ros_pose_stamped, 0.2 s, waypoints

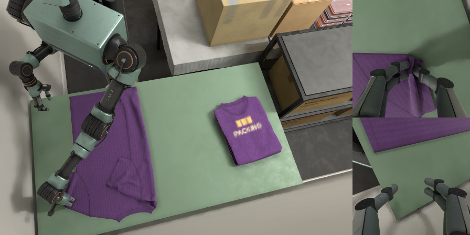R 296 -172 64, 21 30 -93, 87 38 31, 55, tips 0 -36 145, 12 35 146, -12 35 147. L 659 174 18, 10 3 -99, 10 -99 -2, 5, tips 0 11 144, 12 -11 145, -12 -11 144. Base. Camera 502 567 1364, -33 -8 -94, -44 89 8
right_pose: {position: {x: 0.2964, y: -0.1723, z: 0.0638}, orientation: {x: 0.528, y: 0.829, z: 0.183, w: 0.008}}
right_gripper: {position: 0.0545}
right_thumb: {thumb_x: 0.0000, thumb_y: -0.0364, thumb_z: 0.1454}
right_index: {index_x: 0.0115, index_y: 0.0353, index_z: 0.1465}
right_middle: {middle_x: -0.0115, middle_y: 0.0350, middle_z: 0.1465}
left_pose: {position: {x: 0.6589, y: 0.1745, z: 0.0178}, orientation: {x: -0.997, y: -0.050, z: -0.053, w: 0.012}}
left_gripper: {position: 0.0050}
left_thumb: {thumb_x: 0.0000, thumb_y: 0.0111, thumb_z: 0.1436}
left_index: {index_x: 0.0115, index_y: -0.0115, index_z: 0.1452}
left_middle: {middle_x: -0.0115, middle_y: -0.0105, middle_z: 0.1445}
base: {forward: 0.0000, left: 0.0000, turn_left: 0.000}

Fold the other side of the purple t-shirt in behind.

right_pose: {position: {x: 0.2965, y: -0.1722, z: 0.0638}, orientation: {x: 0.528, y: 0.830, z: 0.183, w: 0.008}}
right_gripper: {position: 0.0551}
right_thumb: {thumb_x: 0.0000, thumb_y: -0.0367, thumb_z: 0.1455}
right_index: {index_x: 0.0115, index_y: 0.0357, index_z: 0.1465}
right_middle: {middle_x: -0.0115, middle_y: 0.0356, middle_z: 0.1466}
left_pose: {position: {x: 0.6569, y: 0.1776, z: 0.0245}, orientation: {x: -0.997, y: -0.051, z: -0.062, w: -0.004}}
left_gripper: {position: 0.0015}
left_thumb: {thumb_x: 0.0000, thumb_y: 0.0089, thumb_z: 0.1428}
left_index: {index_x: 0.0115, index_y: -0.0093, index_z: 0.1445}
left_middle: {middle_x: -0.0115, middle_y: -0.0100, middle_z: 0.1445}
base: {forward: 0.0000, left: -0.0001, turn_left: 0.000}
